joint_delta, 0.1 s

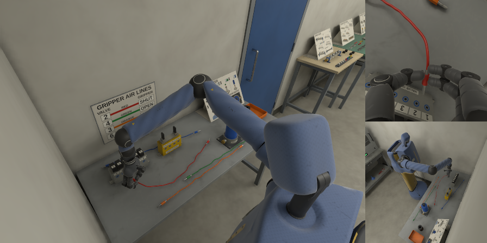R joints 102 15 -113 96 -69 9 65, 756 35 79, 0 0 -100, -27 96 0, 5, tips 0 -14 157, 15 12 159, -15 14 159. Torso joints 727. Base. Camera 80 354 1098, 53 -56 -64, -73 -68 -1

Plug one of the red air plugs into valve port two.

R479482511459492493613495t500513492i500489494m500488494 B500500500
